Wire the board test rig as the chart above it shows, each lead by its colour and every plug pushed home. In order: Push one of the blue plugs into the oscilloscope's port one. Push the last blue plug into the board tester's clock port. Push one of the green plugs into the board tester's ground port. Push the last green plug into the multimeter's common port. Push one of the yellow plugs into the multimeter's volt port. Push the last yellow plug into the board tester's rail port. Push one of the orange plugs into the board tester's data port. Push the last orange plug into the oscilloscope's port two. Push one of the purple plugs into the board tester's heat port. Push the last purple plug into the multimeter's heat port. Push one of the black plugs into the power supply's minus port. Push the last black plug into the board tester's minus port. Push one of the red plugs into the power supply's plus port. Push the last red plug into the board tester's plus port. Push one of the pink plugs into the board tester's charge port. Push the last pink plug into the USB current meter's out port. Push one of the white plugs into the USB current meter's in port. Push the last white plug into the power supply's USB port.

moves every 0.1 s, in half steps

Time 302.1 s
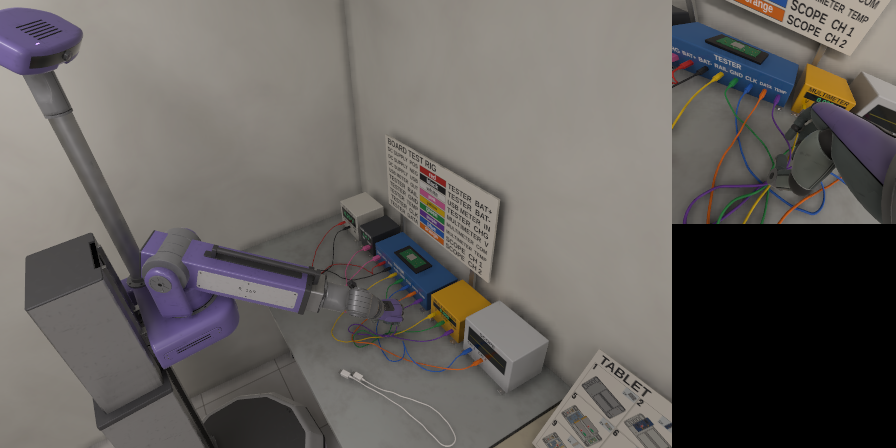C535 R508758476487595528594503535010t517527604i517568605m506537587r491531578l482532570e466701451

R434500384498454499500
R422500390498452499500
R416500398500450500500
R410500401500448500500
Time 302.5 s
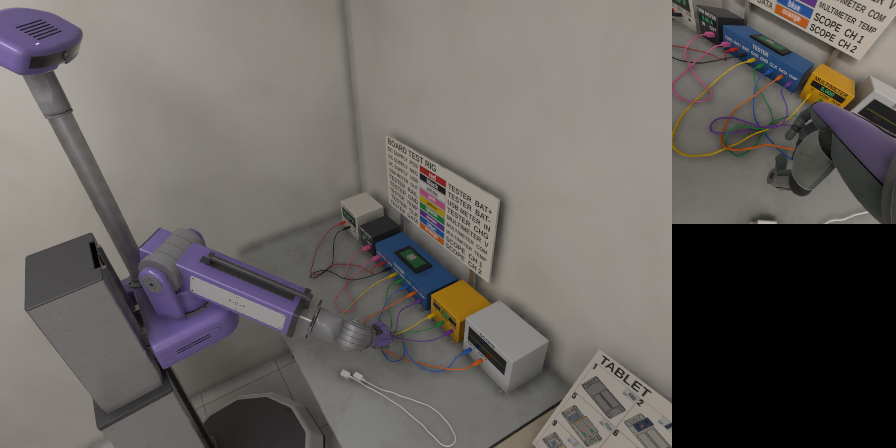C535 R493758454482596523578500562010t517527604i517568605m506537587r491531578l482532570e461701430

R417508414500452500500
R433520428499458502500
R455536450498468504500
R477546474
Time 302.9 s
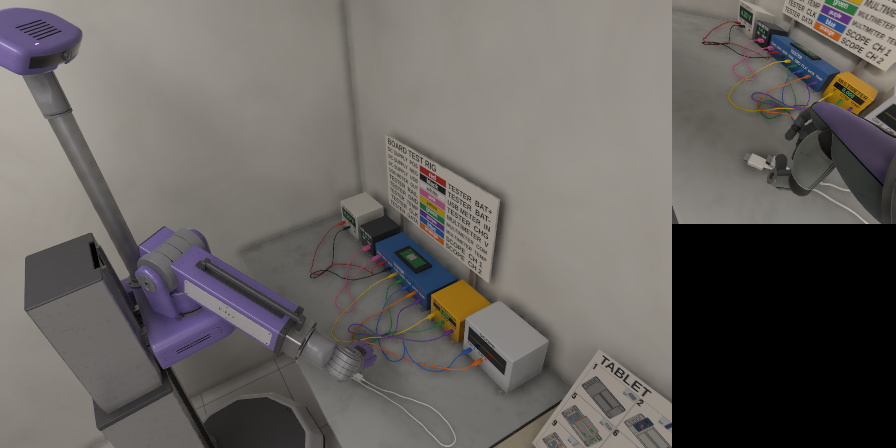C535 R480761440477596518559499581010t517527604i517568605m506537587r491531578l482532570e458705416

R490540493
R497522501497498501500
hold
hold
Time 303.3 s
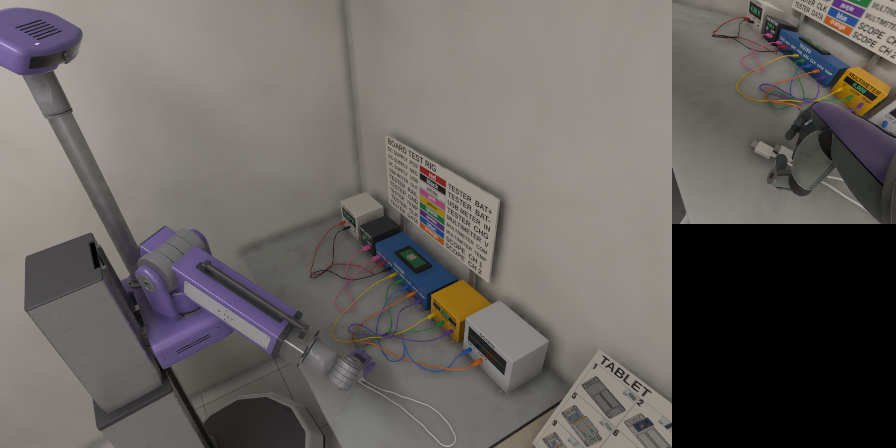C535 R479766439476596516556500583010t517527604i517568605m506537587r491531578l482532570e458709416

R500500500
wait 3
R499502502
hold
hold
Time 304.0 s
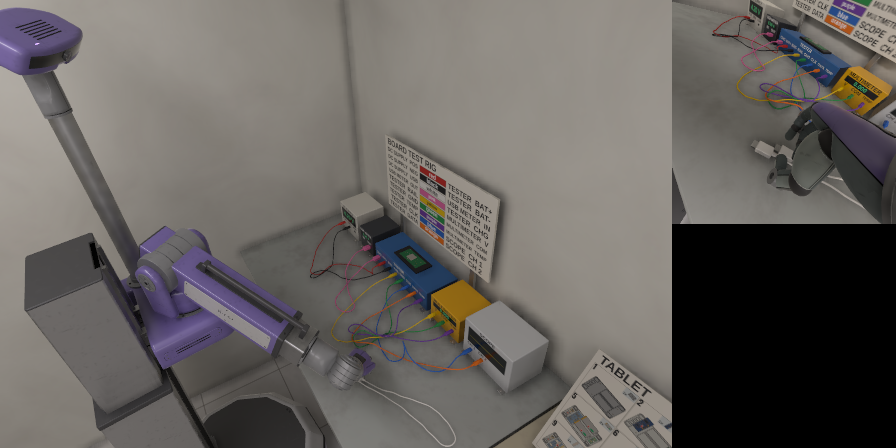C535 R479767439476596516556500583010t517527604i517568605m506537587r491531578l482532570e458709416

hold
R492514507
R482530514
R481540517500502500500
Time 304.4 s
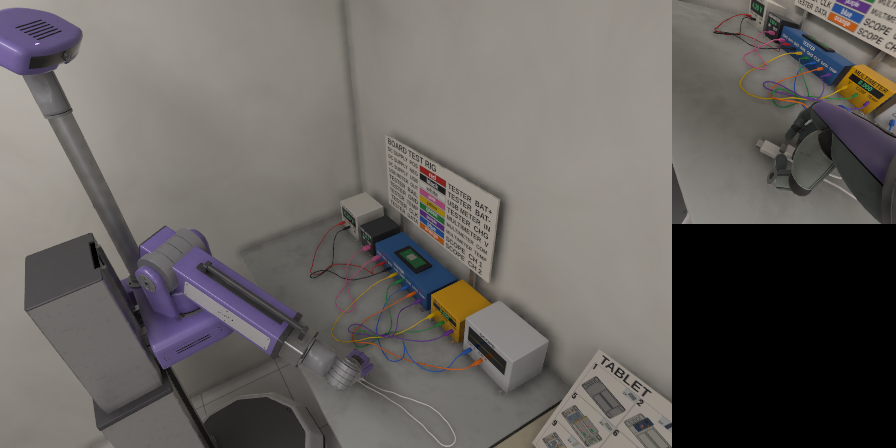C535 R477771440476596516556500583010t517527604i517568605m506537587r491531578l482532570e457711417

R485538513
R492532507
R496524503
R500514500
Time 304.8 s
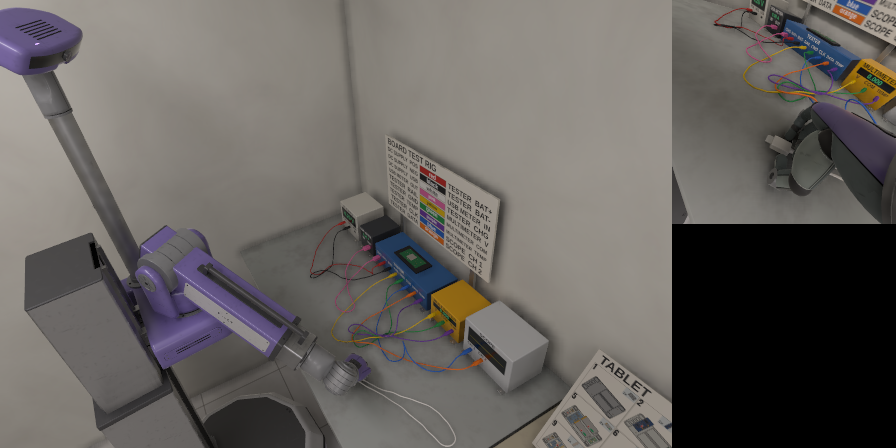C535 R475777442476596516557500582010t517527604i517568605m506537587r491531578l482532570e455717418

hold
hold
R498500499t500503500i500497500
R498498499t500505500i500495500
Ri501495500
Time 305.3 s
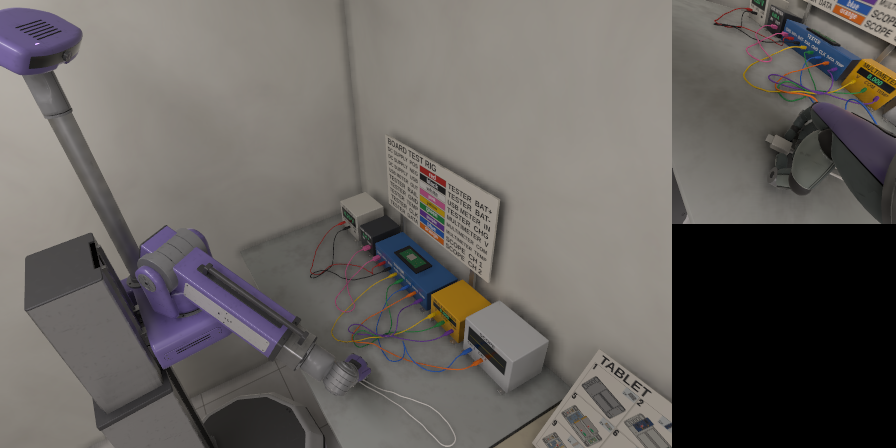C535 R475777442476596516557500582006t517530604i518566605m506537587r491531578l482532570e455717418

Ri501495499
Ri501495499
Rt500502500i500495499
Rt501502498i501496498m500499499
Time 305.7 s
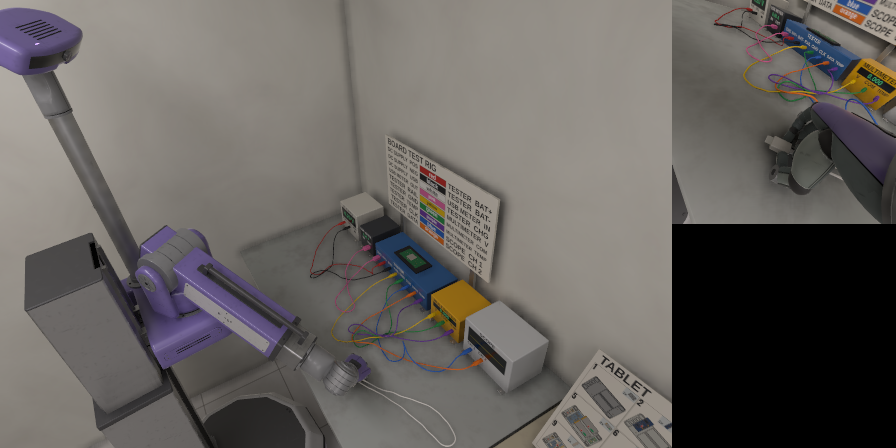C535 R475776442476596516557500582002t517532604i519561605m506537587r491531578l482532570e455717418

Rt502510494i502490493m500498496r500499496l501499498
Rt503518489i504483487l502499496
Rt502519489i504482487m500498496r500499496
Rt502521488i504481487m500498496r500499496l502500496
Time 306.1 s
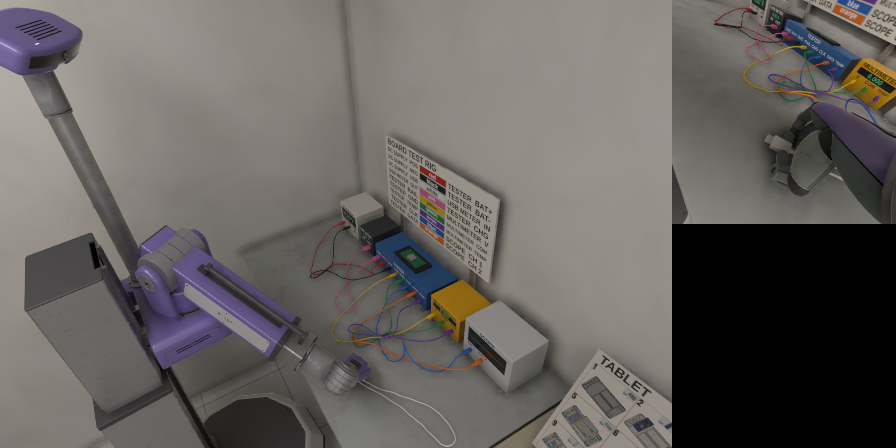C535 R475776442476596516557500582000t518533604i519559603m506535583r492530575l483531566e455717418

Rm500498496r500499496l501499496
Rt502521487m500499496r500499496l501499496
Rm500499496r500499496l501499496
R494494495m500499496r500499496l501500496
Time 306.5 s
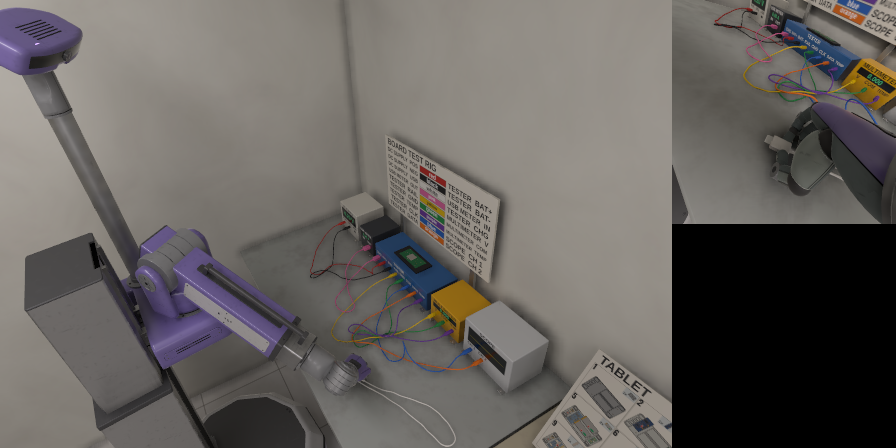C535 R475776442476596516557500582000t518534604i519559604m506533578r492529571l483530561e455717418

R478484485m500499496r500499496
R477460478t503520486m500499496r500499496l500500498
R494432480
R525414490500504500500m500500497r500500497l500501499
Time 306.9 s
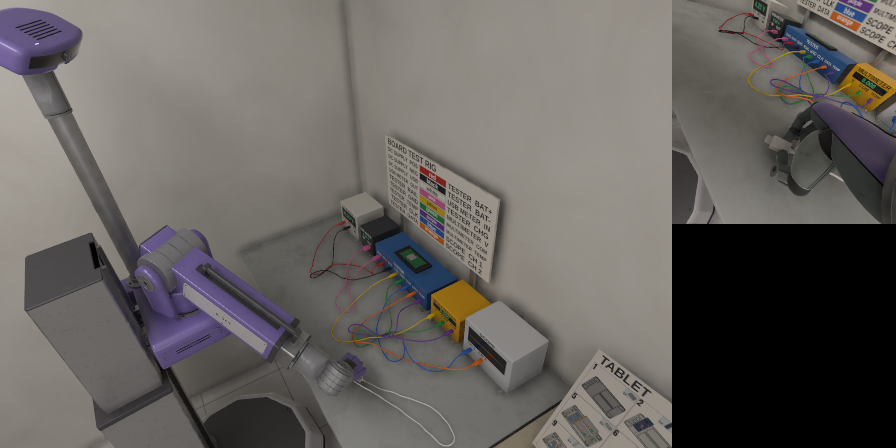C535 R472769438476596516557500582000t518534605i519560604m507532573r492528567l483530558e452711416

R554416504499512502500
R577438530499524502500
R591468559499534502500t502520485i504481487m500501498r500501498
R593490584500540500500
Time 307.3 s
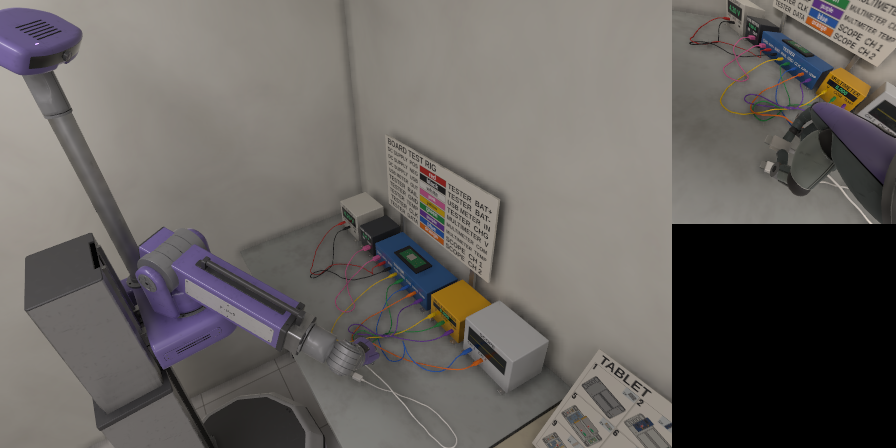C535 R485757443477596519567502574000t518534605i519560604m507532571r492528565l483531557e459701420

R591500597500544500500
R583500604500542500500
R575500611500540500500
R564500617500538500500
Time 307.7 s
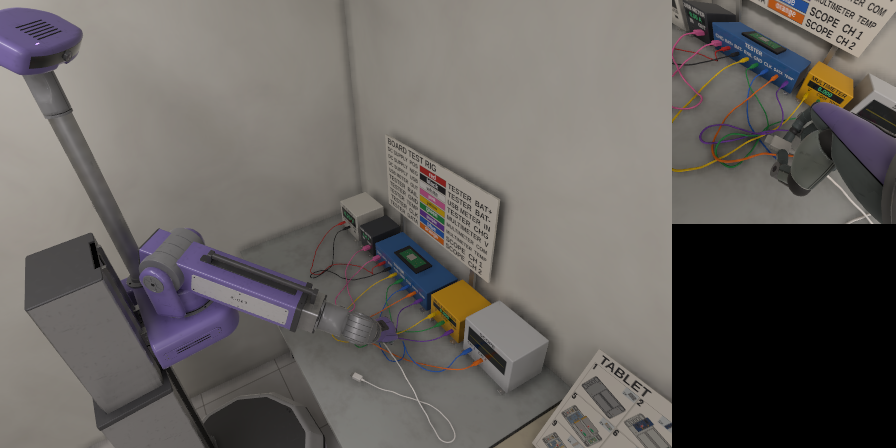C535 R502757462481595523585504553000t518535605i519560604m507533570r492529565l483531557e466700438

R554500623501538498500
R542500626501538498500
R532500633501536498500
R518500633501536498500
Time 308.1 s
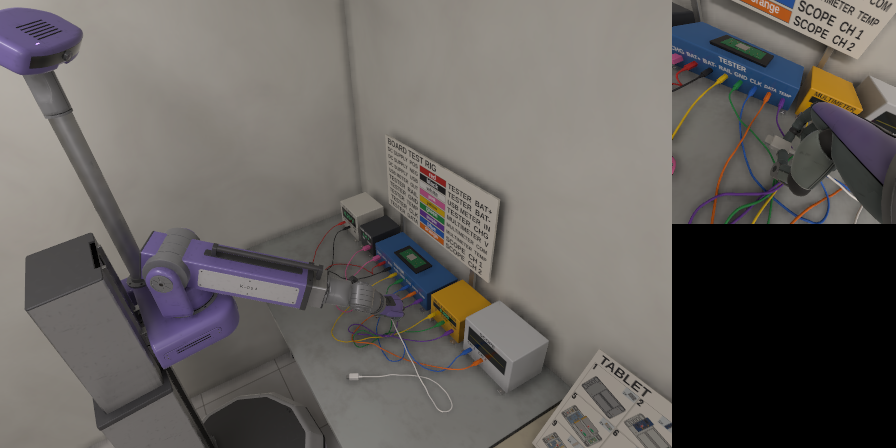C535 R511757486487596526595505531000t518535605i519560604m507533570r492529565l483531557e469700460

R509500635500534500500
R494498632500534500500
R483498634500534500500
R467498630503536499500
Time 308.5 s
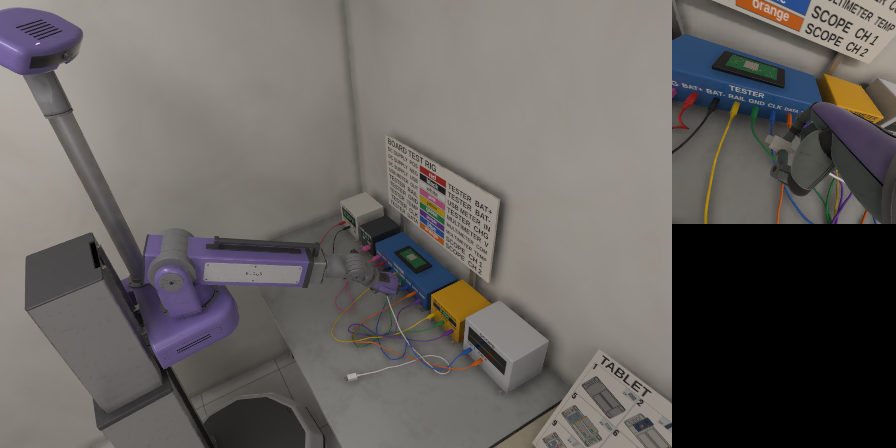C535 R511757512492596528599506509000t518535605i519560604m507533570r492529565l483531557e465700485

R456500625503538499500
R441500618502542501500
R427500611501544503500
R411500597503548504500
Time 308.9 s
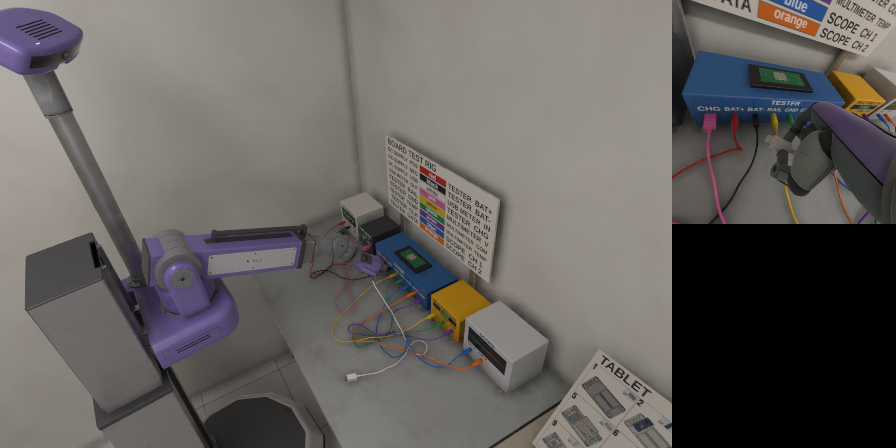C535 R500758535499596529598506482000t517535605i519560604m507533570r492529565l483531557e453700509

R399500582504554502500
R403500582504562502500
R424500594503566504500
R456500610502564505500
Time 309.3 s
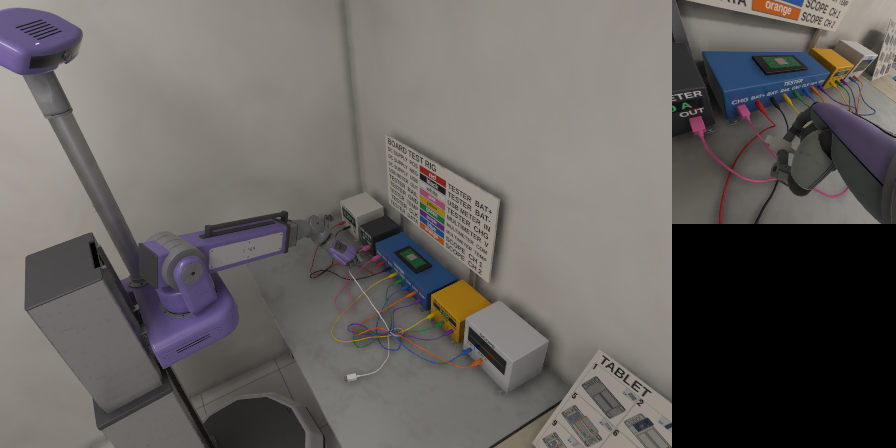C535 R483758553511595529584507446000t517535605i519560604m507533570r492529565l483531557e437700532

R486500622502560505500
R503502628503556504500
R509502629503552504500
R515516612503542504500
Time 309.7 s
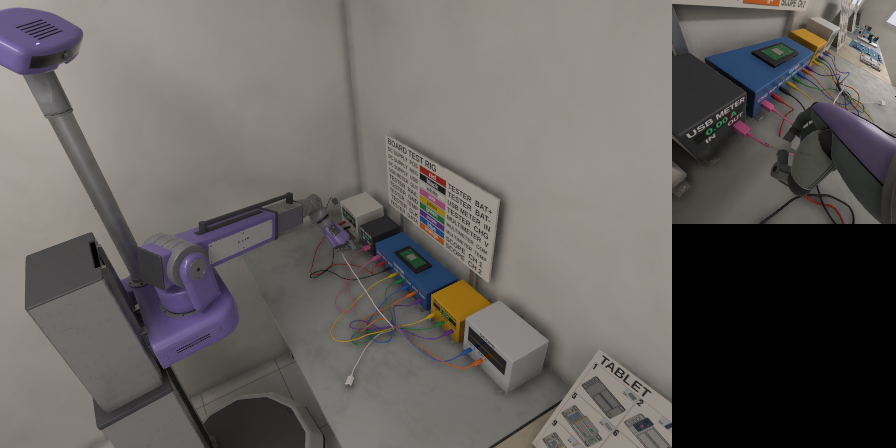C535 R481758577520595525557509418000t517535605i519560604m507533570r492529565l483531557e440702564

R524536580503528504500t502520484i504481488r500500498
R525550545501514503500
R524548520502506501500
R516532508
